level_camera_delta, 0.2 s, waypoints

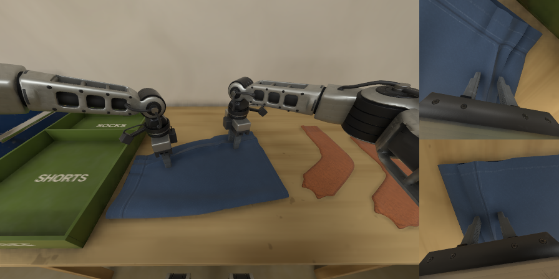R 94 364 416, 0 100 0, 28 0 -96, 38. L -146 364 324, 0 100 0, -34 0 94, 38. Base. Head 0 40. Camera 1182, 0 65 76, 100 0 0

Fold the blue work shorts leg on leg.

R500501500500500500494 L500500500500500500495 B499500500
